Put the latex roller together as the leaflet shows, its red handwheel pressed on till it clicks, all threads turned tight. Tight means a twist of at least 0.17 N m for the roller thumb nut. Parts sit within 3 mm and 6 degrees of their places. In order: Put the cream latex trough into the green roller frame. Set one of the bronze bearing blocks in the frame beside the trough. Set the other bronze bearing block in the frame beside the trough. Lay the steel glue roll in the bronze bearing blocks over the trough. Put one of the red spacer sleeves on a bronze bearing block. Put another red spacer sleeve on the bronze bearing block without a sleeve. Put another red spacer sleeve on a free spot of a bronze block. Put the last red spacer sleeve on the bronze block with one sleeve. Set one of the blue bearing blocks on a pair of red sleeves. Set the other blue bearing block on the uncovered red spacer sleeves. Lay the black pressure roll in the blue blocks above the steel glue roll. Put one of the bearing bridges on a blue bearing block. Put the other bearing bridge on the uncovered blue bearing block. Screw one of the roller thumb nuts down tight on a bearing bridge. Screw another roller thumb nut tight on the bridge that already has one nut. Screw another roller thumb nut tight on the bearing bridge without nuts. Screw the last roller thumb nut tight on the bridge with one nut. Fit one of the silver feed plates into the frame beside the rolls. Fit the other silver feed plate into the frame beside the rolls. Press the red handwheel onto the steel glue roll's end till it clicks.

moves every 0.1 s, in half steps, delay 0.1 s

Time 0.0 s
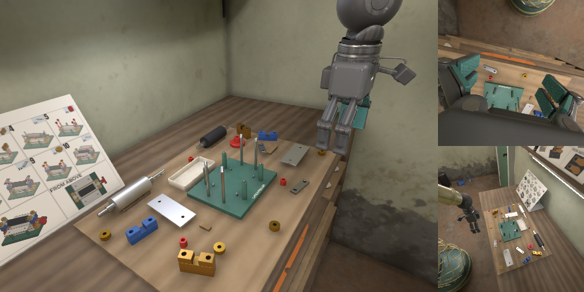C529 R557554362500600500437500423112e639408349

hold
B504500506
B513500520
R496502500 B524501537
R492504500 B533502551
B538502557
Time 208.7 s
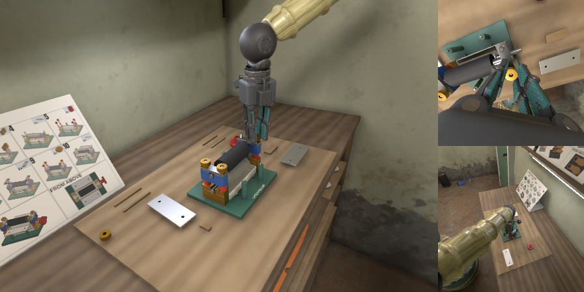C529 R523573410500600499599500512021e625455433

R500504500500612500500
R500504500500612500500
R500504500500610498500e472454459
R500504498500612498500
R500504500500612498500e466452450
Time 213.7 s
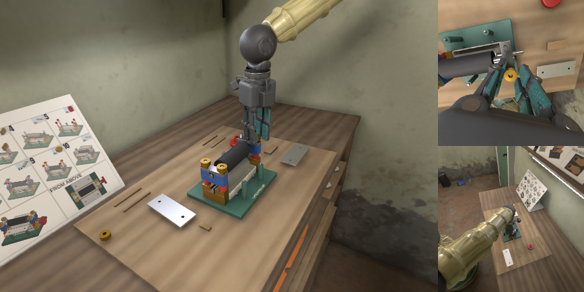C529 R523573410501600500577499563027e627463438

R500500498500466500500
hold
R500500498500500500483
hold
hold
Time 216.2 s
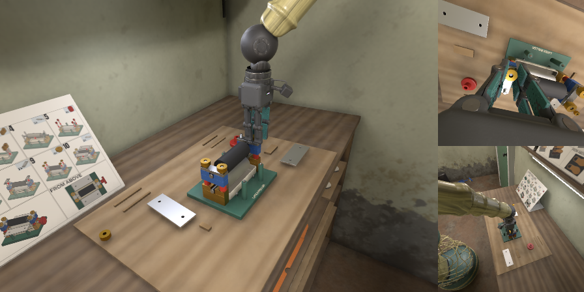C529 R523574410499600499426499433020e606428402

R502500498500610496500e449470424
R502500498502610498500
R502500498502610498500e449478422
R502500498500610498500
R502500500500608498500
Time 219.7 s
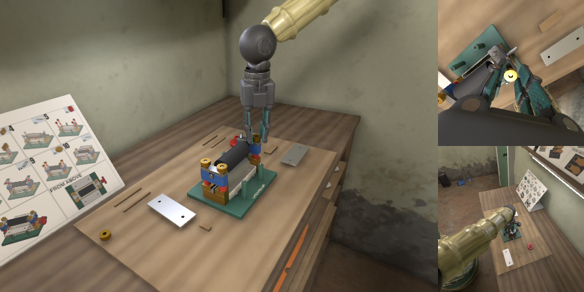C529 R523574410501600500597499523027e626459435

R500498498500396500500e513534523
R500498498500398500500
R500502500500432500500
R498500500500474500500
hold
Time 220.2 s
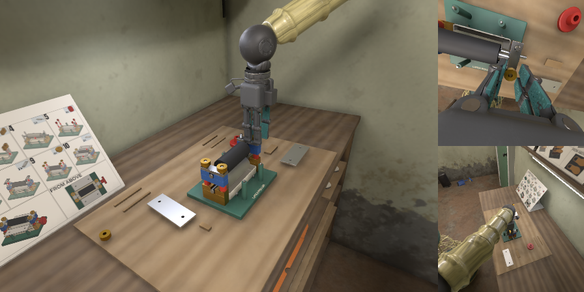C529 R523574410501600500559499581027e628464439

R500498498500500500483
hold
hold
hold
R500500500500504500500
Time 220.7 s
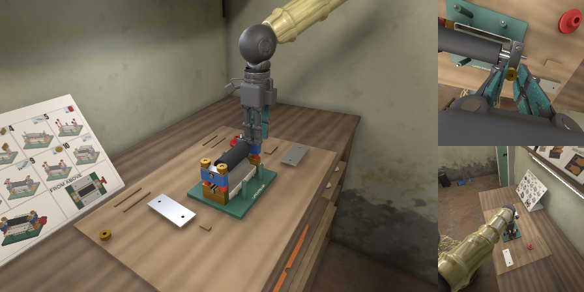C529 R523574410501600500559499581021e628464439

R500500500500536500500e500496498
R500500500500578500500
R500500500500600500500
R500500500500604500500e489468479
R500500500502606500500
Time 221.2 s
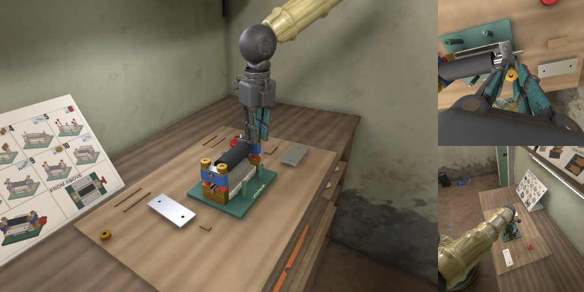C529 R523574410501600499597500525020e626459436

R500500500502606500500e485464475
R500500500500606500500
R500500500500608498500
R500500500500610498500e476454463
R500500500502610498500
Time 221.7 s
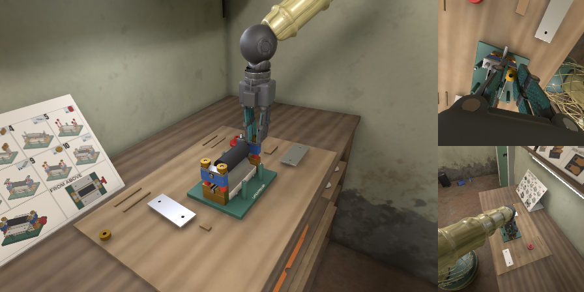C529 R523574410500600499572499431020e621448428

R500500500502610498500e470452455
R500500500500610498500
R500500500500610498500
R500500500500610498500e461452438
R500500498502610498500e459456436
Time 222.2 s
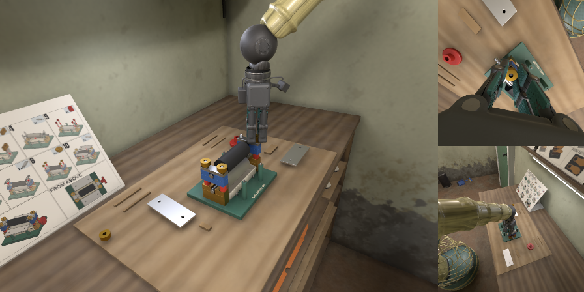C529 R523574410500600499476499403020e613435414

R500500500502610498500
R502500500500610498500
R502500500500610498500e451462426
R502500500502610498500
R500500498502610498500e449472422
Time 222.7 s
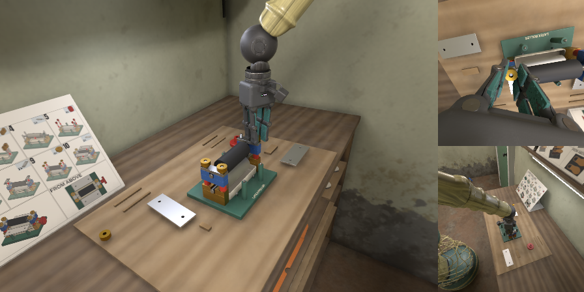C529 R523574410500600499404499472020e601425395

R500500498502610498500
R502500500500610498500
R502500500500610498500
R502500500500610496500e447492422
R502500500502584496500
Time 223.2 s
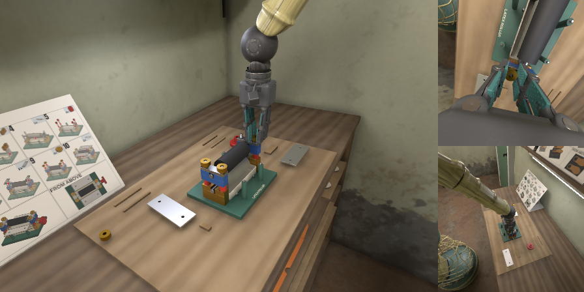C529 R523574410499600499428500569020e588421375

R502500500502542498500
hold
R502500500
hold
R502500500500494498510
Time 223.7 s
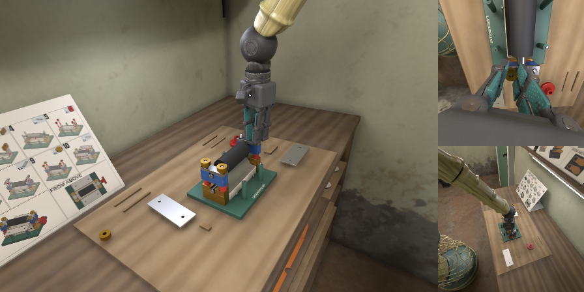C529 R523574410500600500443500582020e586421370

R502500500500488498507
R500500498500464500500
R498500498500426500500e534502552
R500500500500400500500
R500500500500392500500
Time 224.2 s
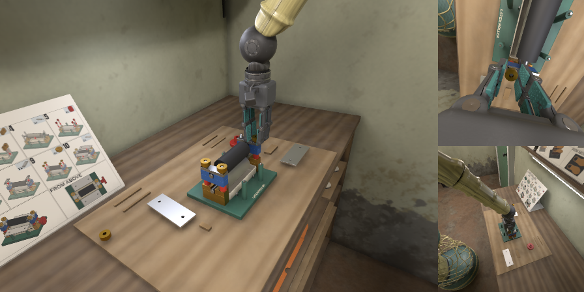C529 R523574411501600500410501544027e591422380

R500500498500390500500e549516574
R500498498500392500500
R500498500500392500500e551526576
R500500500500390500500
R500500500498392500500
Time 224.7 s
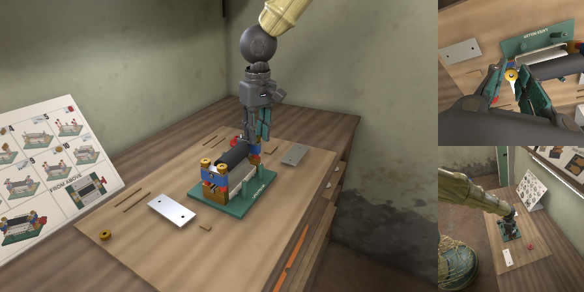C529 R523574410500600500417501444027e604427400

R500500498498392500500e545540574
R500500498500392500500
R500500500500392500500e541546564
R498500498500392500500
R500500500500392500500e535550558
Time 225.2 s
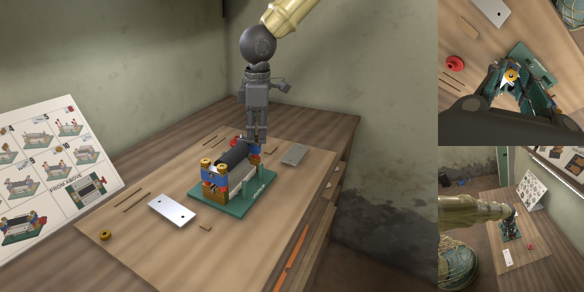C529 R523574410501600500505500400027e615439418

R500500500500392500500
R500500498498392500500
R500500498500392500500e528548543
R500500498500392502500
R500500500500392500500
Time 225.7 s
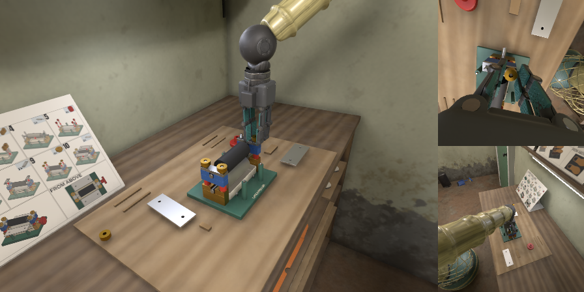C529 R523574410501600500588499453027e623452431

R498500500500390500500e517542531
R498500498500392500500
R500500498500396500500e515538525
R502500498500396500500
R500500498500396500500
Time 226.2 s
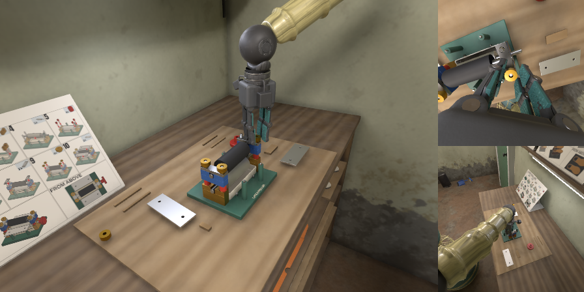C529 R523574410501600500586499551027e627462438

R500500498500412500500e509528516
R500498498500454500500
R500500500
hold
R500500498500500500483
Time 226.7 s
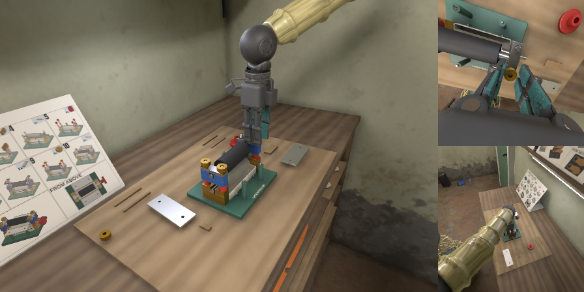C529 R523574410500600500560500580027e628466440

hold
hold
hold
R500498500500518500500
R500498500500558500500
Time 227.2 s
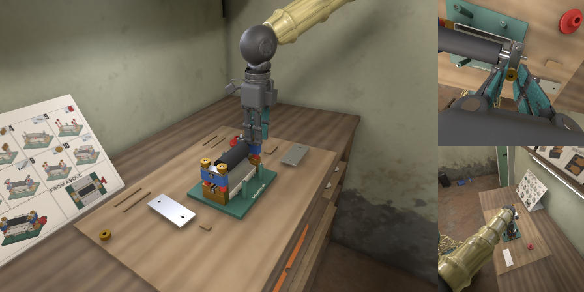C529 R523574410500600500563500577021e628465440

R500498500500592500500e491474484
R500498500500606500500
R500498500500608500500e487466479
R500498500500608498500
R500498500500606498500e483462473
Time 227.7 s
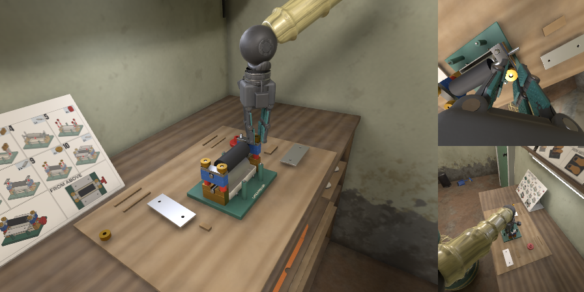C529 R523574410500600499600500493020e625457434

R500498500502606498500
R500498500502606498500e479458467
R500498500500608500500
R500498500500608500500e476456461
R500498500502608498500
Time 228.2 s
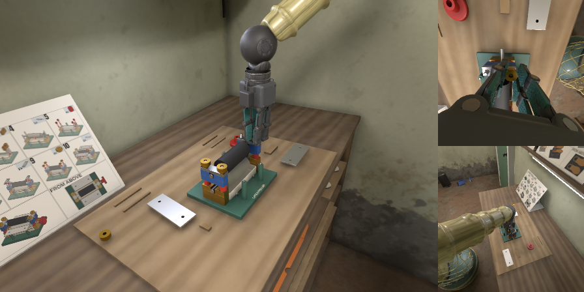C529 R523574410500600499547499411020e620446425

R500498500502606498500e468452451
R500498498500606498500
R500498500500608500500
R500498500502608498500e459452434
R500498498502606498500
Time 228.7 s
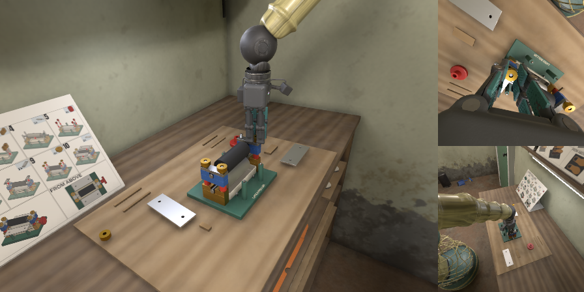C529 R523574410500600499449499414020e611433411

R502498498502606498500
R502498498502606498500e455464428
R502498498500606498500
R502498500500606498500
R502498498500608498500
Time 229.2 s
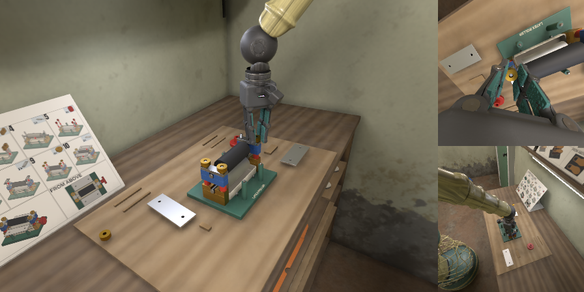C529 R523574410499600499400499497020e599424392

R500498498502592498500e455482434
R500498498502550498500
R502498500500518498500
hold
hold
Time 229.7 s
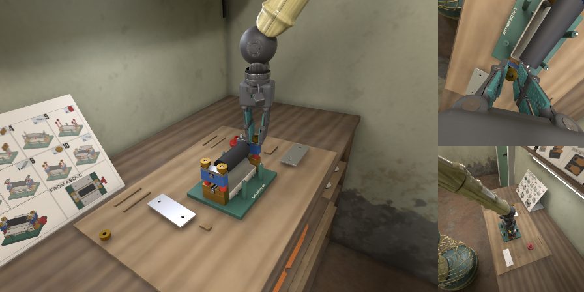C529 R523574410500600500407500538021e593422384

R500498500500502500510
hold
hold
R500500498
hold
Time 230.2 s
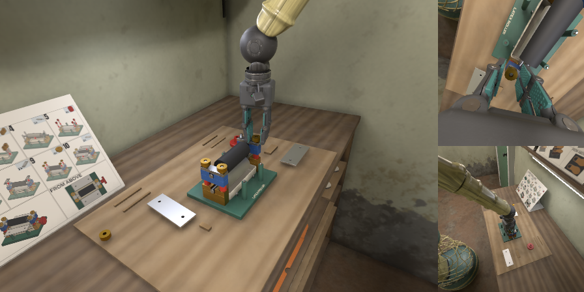C529 R523574411500600500408500538031e593422383

hold
hold
R500478498
R494456494500496500500
R465456478500476500500
R434470459500456500503
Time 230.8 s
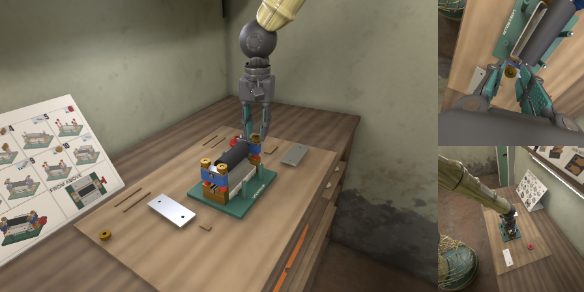C529 R522568409500600500406500535031e596419382

R412490450500444498500
R404502446500438498500e458536510
R404506444500436500500e455542514
R404506444500438502500e453542512
R402506444500438502500e450546510
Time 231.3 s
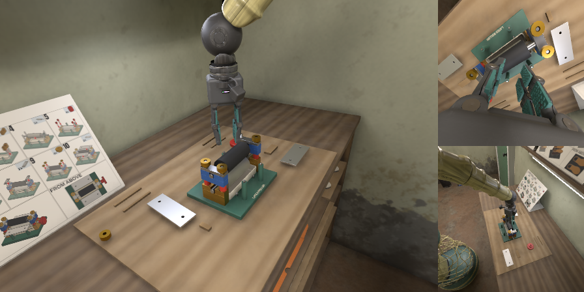C529 R498567395501600500402501481034e584429383

R402508442500436502503e448550508
R404508442500436502500e446552506
R404506444500436502500e444554502
R404508444500436502500e442560497
R404508444500436502500e442564493
